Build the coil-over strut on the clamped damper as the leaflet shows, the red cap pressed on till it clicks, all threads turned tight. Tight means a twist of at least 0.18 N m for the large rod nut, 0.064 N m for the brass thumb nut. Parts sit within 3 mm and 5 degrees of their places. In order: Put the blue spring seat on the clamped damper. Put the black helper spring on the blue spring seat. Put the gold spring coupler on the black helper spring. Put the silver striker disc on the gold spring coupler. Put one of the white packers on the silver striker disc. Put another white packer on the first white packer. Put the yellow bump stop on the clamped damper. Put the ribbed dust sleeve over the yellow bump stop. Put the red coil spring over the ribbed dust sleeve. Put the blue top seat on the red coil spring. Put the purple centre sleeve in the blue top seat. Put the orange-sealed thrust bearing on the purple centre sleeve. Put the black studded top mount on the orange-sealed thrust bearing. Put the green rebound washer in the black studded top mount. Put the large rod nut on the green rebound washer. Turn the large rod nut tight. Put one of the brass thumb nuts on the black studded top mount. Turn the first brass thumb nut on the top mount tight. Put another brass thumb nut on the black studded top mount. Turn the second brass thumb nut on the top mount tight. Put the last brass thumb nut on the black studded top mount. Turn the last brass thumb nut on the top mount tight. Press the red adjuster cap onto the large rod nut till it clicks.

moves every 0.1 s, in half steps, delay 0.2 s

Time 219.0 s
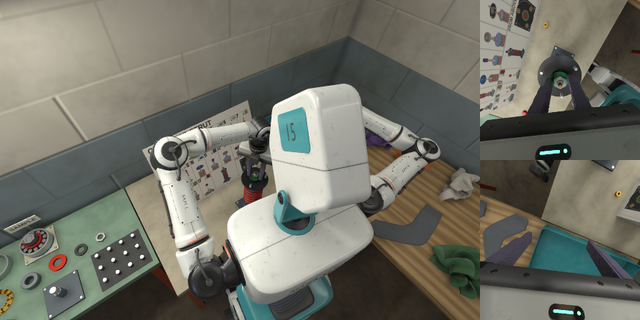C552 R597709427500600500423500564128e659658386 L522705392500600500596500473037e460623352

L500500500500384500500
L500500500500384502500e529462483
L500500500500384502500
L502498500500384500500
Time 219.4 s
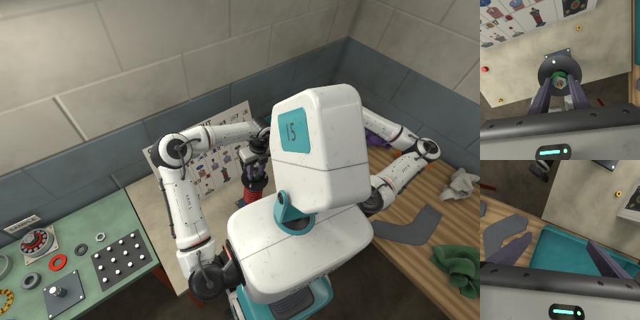C552 R597709427500600500423500564128e659658386 L522705392501600500583499556037e464617349

L500500500500390500500
L498500500500428500500
hold
hold
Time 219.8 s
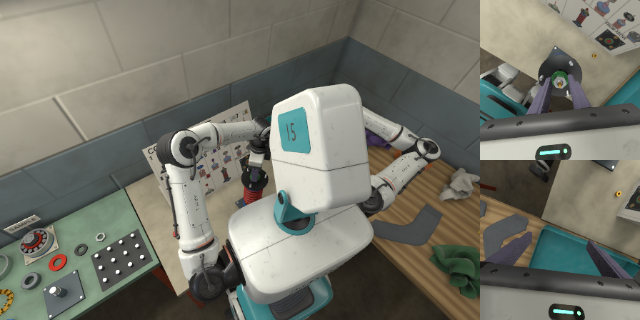C552 R597709427500600500423500564128e659658386 L522705392500600500512500599037e471609345

hold
L500500500500500500477
hold
hold
hold
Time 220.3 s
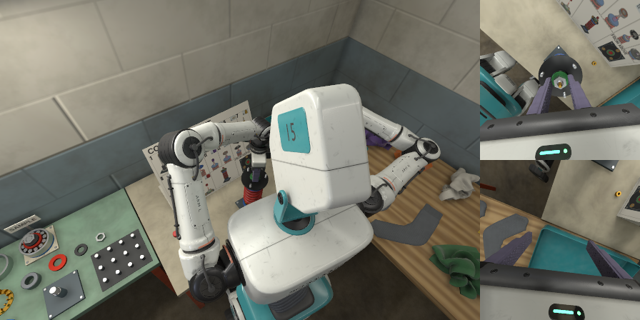C552 R597709427500600500423500564128e659658386 L522705392500600500500500600037e472608345

hold
hold
L500500500500522500500
L500500500500568500500
L500500500500602500500
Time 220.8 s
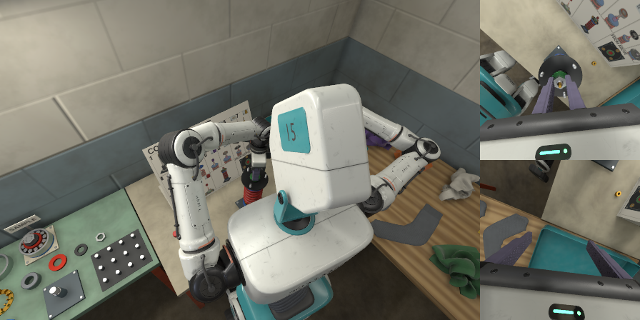C552 R597709427500600500423500564128e659658386 L522705392500600500500500600025e472608345

L500500500500614500500
L500500500500616500500
L500500500500616500500
L500500500500616500500e481530512
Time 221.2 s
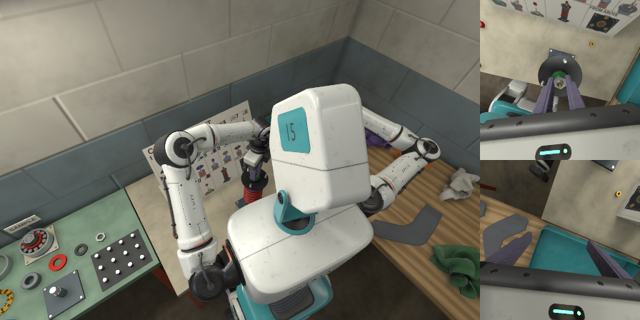C552 R597709427500600500423500564128e659658386 L522705392500600500561500579025e466614348

L500500500500616500500
L500500498500614500500
L500500498500614500500
L500500498500616500500
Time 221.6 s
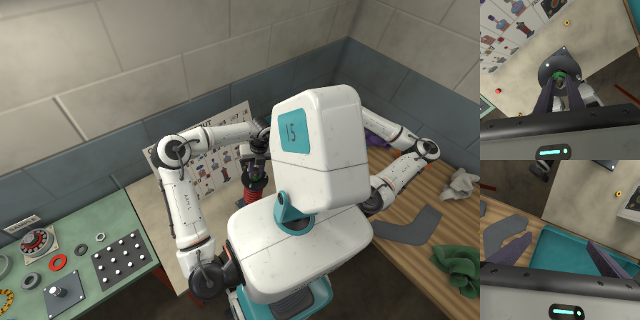C552 R597709427500600500423500564128e659658386 L522705392500600500600500503025e462621351

L500500500498616500500e489526510
L500500500498616500500
L500500500500616500500
L500500500500616500500
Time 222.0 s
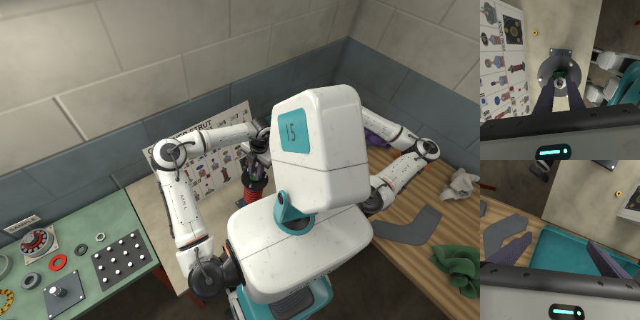C552 R597709427500600500423500564128e659658386 L522705392500600500567500426025e459628354

L500500500500616500500
L500500500500616500500
L500500500500616500500e497518505
L500500500500616500500
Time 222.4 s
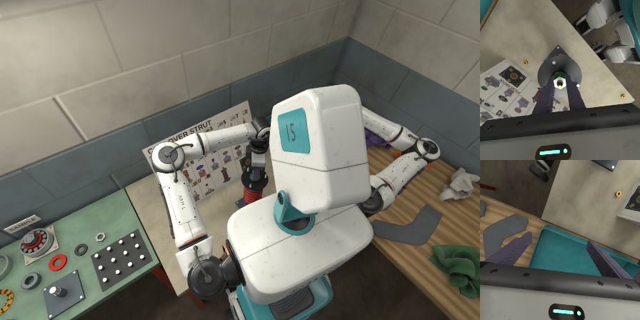C552 R597709427500600500423500564128e659658386 L522705392500600500486500401025e457634356

L500500500500616500500
L500500500500614500500
L500500500500614500500
L500500500500616500500
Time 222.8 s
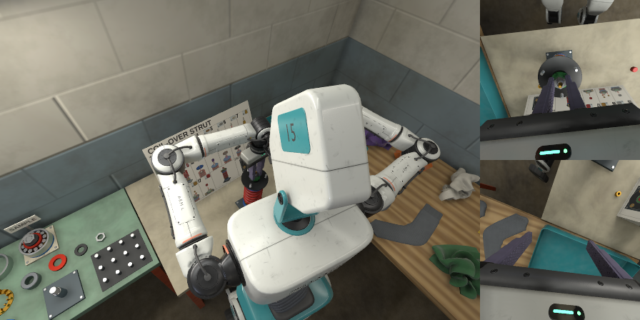C552 R597709427500600500423500564128e659658386 L522706392500600500415500447025e456639357

L500500500500616500500e501514504
L500500500500594500500
L500500500500548500500
L500500500500514500500
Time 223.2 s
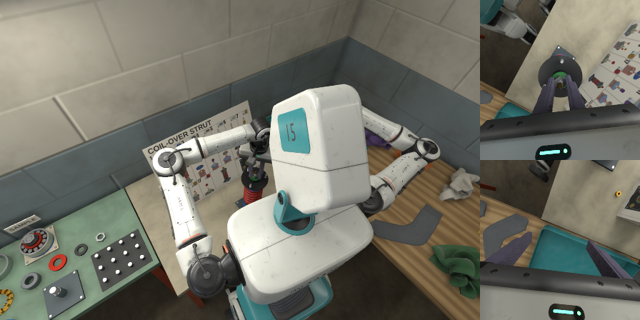C552 R597709427500600500423500564128e659658386 L522706392500600500405500530025e456643358

hold
hold
L500500500500500500512
hold
hold
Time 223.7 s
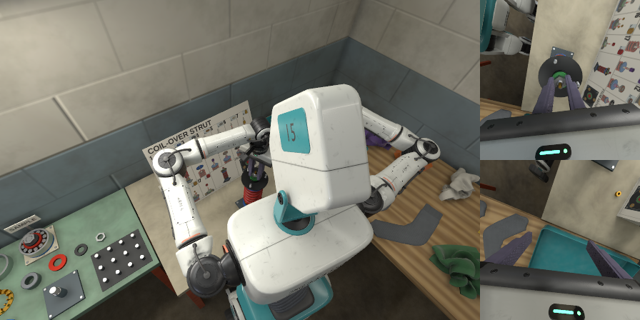C552 R597709427500600500423500564128e659658386 L522706392500600500413500550025e455644358

hold
L500500500500478500500
L500500500500432500500
L500500500500398500500
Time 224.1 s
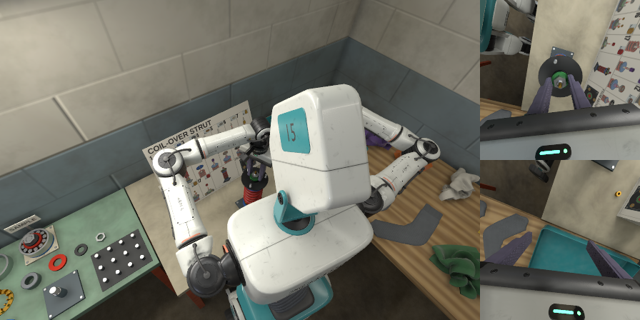C552 R597709427500600500423500564128e659658386 L522706392500600500414500550037e455644358

L500500500500386500500e501476494
L500500500500384500500
L500498500498384500500
L500500500500384500500
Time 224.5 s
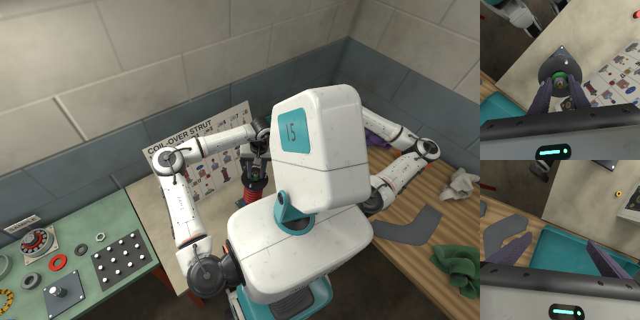C552 R597709427500600500423500564128e659658386 L522706392499600500401499487037e456641357

L500500500500384500500
L502500499500384500500
L500500500500384500500e504472491
L500500500500386500500
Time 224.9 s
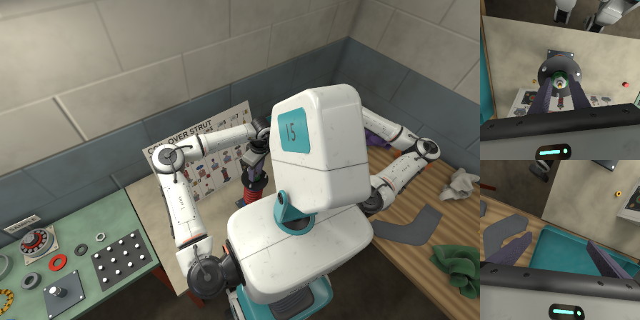C552 R597709427500600500423500564128e659658386 L522706392500600500447499415037e456636356

L500498500500386500500
L500500500500384500500
L500500500500384500500
L500500500500384500500
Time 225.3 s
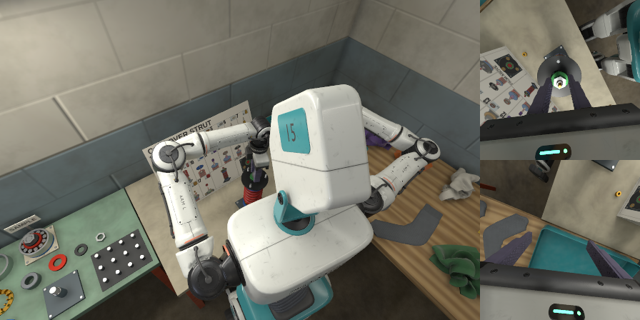C552 R597709427500600500423500564128e659658386 L522705392500600499530499405037e458631355

L500500500502384500500e512466486
L502500500502384500500
L500500500500384500500
L500500500500386500500
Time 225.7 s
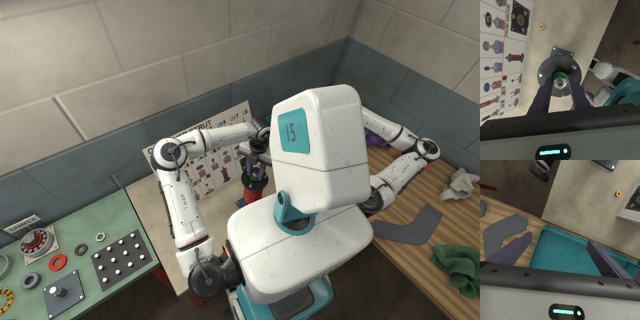C552 R597709427500600500423500564128e659658386 L522706392500600500593500462037e460625352

L500500500500386500500e520464485
L500500500500384500500
L500500500500384500500
L500500500500384500500
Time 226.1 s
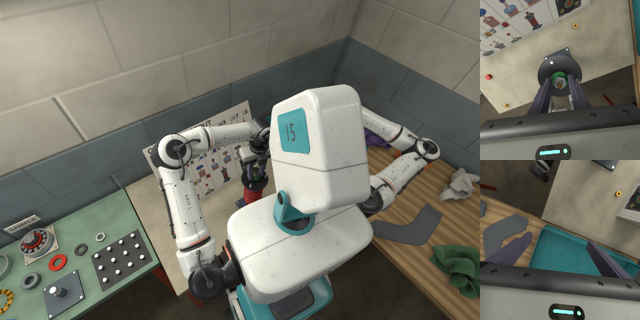C552 R597709427500600500423500564128e659658386 L522706392500600500589500546037e463618350

L500498500500384500500
L500498500500408500500
L500500500500452500500
hold
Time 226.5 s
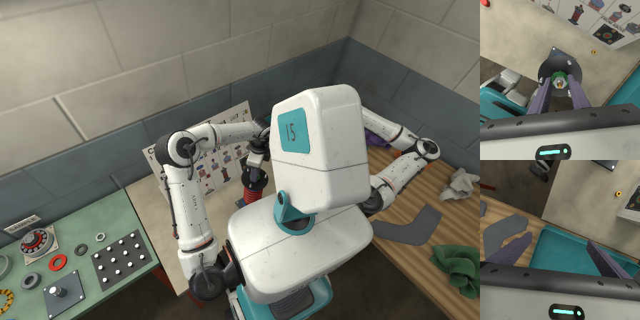C552 R597709427500600500423500564128e659658386 L522706392500600501521500598037e469611346

hold
hold
L500500500500502500477
hold
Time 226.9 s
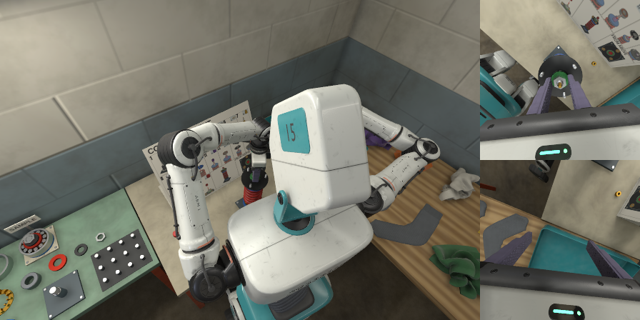C552 R597709427500600500423500564128e659658386 L522706392500600501500499600037e471609345

hold
hold
hold
hold
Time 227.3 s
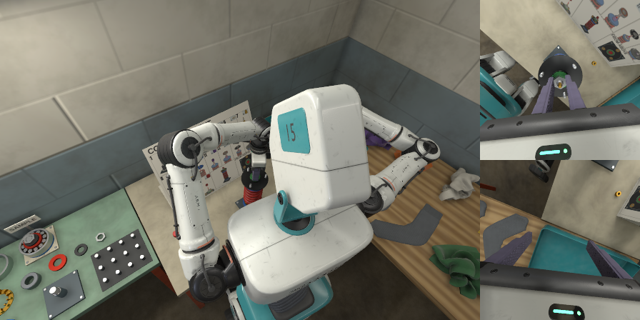C552 R597709427500600500423500564128e659658386 L522706392500600501500499600025e471609345

L500500500500522500500
L500500500500566500500
L500500500500602500500
L500500500500614500500
L500500500500616500500
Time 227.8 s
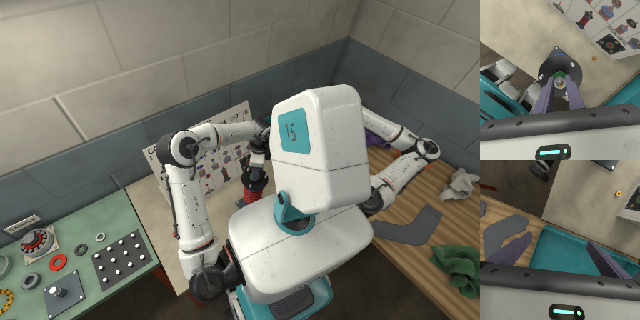C552 R597709427500600500423500564128e659658386 L522706392500600501523500597025e469611346

L500500500500616500500e478530513
L500500500500614500500
L500500500500614500500
L500500500500616500500
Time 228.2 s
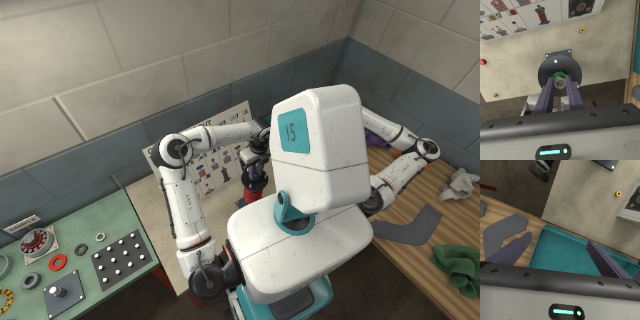C552 R597709427500600500423500564128e659658386 L522706392500600500589500545025e463618350

L500500500500616500500
L500500500500616500500
L500500500500616500500e491524510
L500500500500616500500
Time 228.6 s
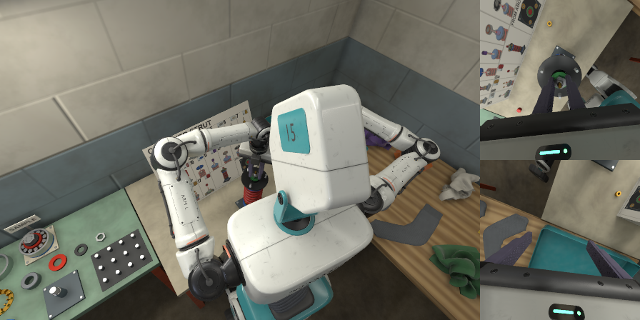C552 R597709427500600500423500564128e659658386 L522706392500600500592500461025e459626353

L500500500500616500500
L500500500500616500500
L500500500500616500500
L500500500500616500500
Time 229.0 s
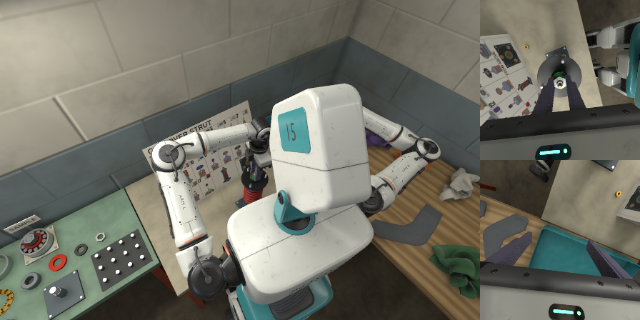C552 R597709427500600500423500564128e659658386 L522706392500600500529500404025e457632355

L500500500500614500500e497516503
L500500500500614500500
L500500500500616500500
L500500500500616500500
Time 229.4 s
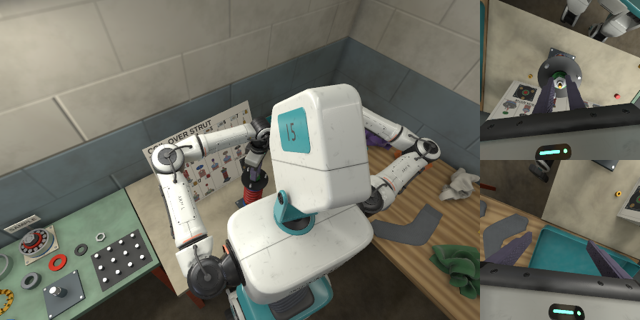C552 R597709427500600500423500564128e659658386 L522706392500600500446500416025e456637356

L500500500500616500500
L500500500500616500500
L500500500500616500500
L500500500500594500500e500508502
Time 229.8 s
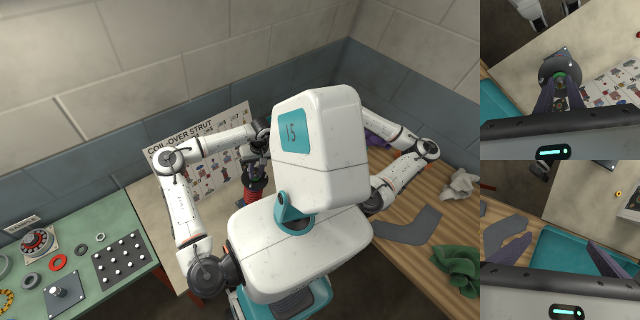C552 R597709427500600500423500564128e659658386 L522706392500600500401500487025e456642358

L500500500500550500500
hold
hold
L500498500500500500512
